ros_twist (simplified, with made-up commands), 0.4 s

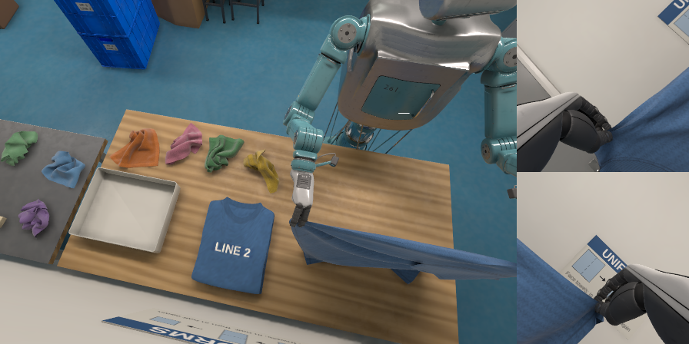R 645 -289 1228, 60 0 -80, 80 1 60, 0, tips 14 46 121, 22 54 125, 2 53 123. L 644 314 1229, 60 0 -80, -80 0 -60, 0, tips 15 -43 123, 21 -58 125, 4 -57 125. Base. Camera 816 -358 1982, -36 -8 -93, -20 98 -1

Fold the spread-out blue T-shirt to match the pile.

right_twist: {linear: {x: -0.093, y: -0.002, z: -0.089}, angular: {x: 0.02, y: 0.17, z: 0.00}}
right_gripper: {position: 0.000}
right_thumb: {thumb_x: 0.000, thumb_y: 0.000, thumb_z: 0.000}
right_index: {index_x: 0.000, index_y: 0.000, index_z: 0.000}
right_middle: {middle_x: 0.000, middle_y: 0.000, middle_z: 0.000}
left_twist: {linear: {x: -0.092, y: -0.001, z: -0.091}, angular: {x: 0.00, y: 0.17, z: 0.00}}
left_gripper: {position: 0.000}
left_thumb: {thumb_x: 0.000, thumb_y: 0.000, thumb_z: 0.000}
left_index: {index_x: 0.000, index_y: 0.000, index_z: 0.000}
left_middle: {middle_x: 0.000, middle_y: 0.000, middle_z: 0.000}
cmd_vel: {linear: {x: 0.000, y: 0.000}, angular: {z: 0.000}}
